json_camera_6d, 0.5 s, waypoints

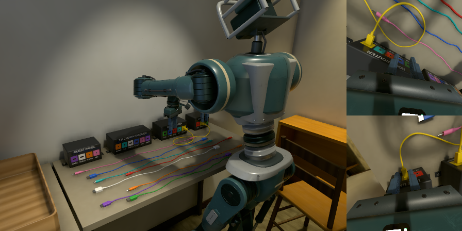R 194 26 1504, 0 94 34, -86 17 -47, 23. L -3 64 1358, -1 94 35, -58 28 -77, 30. Base. Camera 609, 1 -94 -34
{"right": {"position": [0.194, 0.026, 1.504], "rotation": [0.504, 0.290, -0.813, -0.864, 0.170, -0.475], "gripper": 0.023}, "left": {"position": [-0.003, 0.064, 1.358], "rotation": [0.815, 0.212, -0.538, -0.579, 0.275, -0.768], "gripper": 0.030}, "base": [0.000, 0.000, 0.000]}

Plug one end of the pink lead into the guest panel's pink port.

{"right": {"position": [0.205, 0.019, 1.485], "rotation": [-0.071, 0.341, -0.937, -0.997, -0.025, 0.067], "gripper": 0.030}, "left": {"position": [-0.123, 0.099, 1.260], "rotation": [0.991, 0.057, -0.120, -0.132, 0.340, -0.931], "gripper": 0.030}, "base": [0.000, 0.000, 0.000]}
